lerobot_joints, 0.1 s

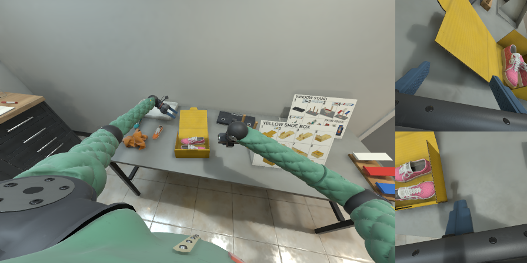R joints 52 28 -71 119 -140 87 58, 662 65 982, 37 22 -90, 39 -92 -7, 0. L joints 46 43 -38 46 -67 85 -76, 903 529 887, 12 -83 -55, -89 -33 31, 105. Torso joints 815. Base. Head 21 45. Camera 142 34 1576, 66 25 -71, 36 -93 0
{"right_j1.pos": 52.5, "right_j2.pos": 27.9, "right_j3.pos": -71.5, "right_j4.pos": 118.6, "right_j5.pos": -139.8, "right_j6.pos": 86.9, "right_j7.pos": 57.6, "right_grip.pos": 0, "left_j1.pos": 46.4, "left_j2.pos": 43.2, "left_j3.pos": -38.0, "left_j4.pos": 46.5, "left_j5.pos": -67.2, "left_j6.pos": 85.4, "left_j7.pos": -75.5, "left_grip.pos": 95, "t1.pos": 814.9, "forward.pos": 0.0, "left.pos": 0.0, "turn_left.pos": 0.0, "pan.pos": 20.9, "tilt.pos": 44.5}

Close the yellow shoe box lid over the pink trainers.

{"right_j1.pos": 52.5, "right_j2.pos": 27.9, "right_j3.pos": -71.5, "right_j4.pos": 118.6, "right_j5.pos": -139.7, "right_j6.pos": 86.9, "right_j7.pos": 57.5, "right_grip.pos": 0, "left_j1.pos": 46.4, "left_j2.pos": 40.9, "left_j3.pos": -38.8, "left_j4.pos": 47.1, "left_j5.pos": -68.1, "left_j6.pos": 83.0, "left_j7.pos": -74.6, "left_grip.pos": 95, "t1.pos": 814.9, "forward.pos": 0.0, "left.pos": 0.0, "turn_left.pos": 0.0, "pan.pos": 20.8, "tilt.pos": 44.5}
